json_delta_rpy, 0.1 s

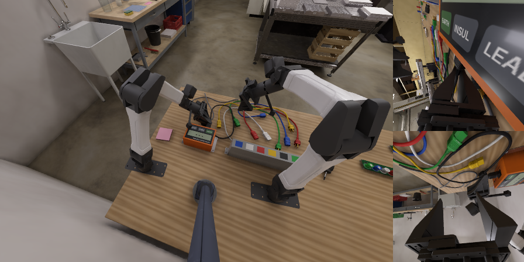R 426 -111 149, 19 67 -72, -97 22 -6, 75. L 353 36 41, 0 -88 -47, 4 47 -88, 10. Camera -91 15 632, 54 12 -84, 21 -98 0

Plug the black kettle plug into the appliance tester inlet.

{"left": {"position": {"x": -0.7, "y": 0.1, "z": -0.2}, "rotation": {"roll": 0.1, "pitch": 0.2, "yaw": 0.0}, "grip": 0.00}}
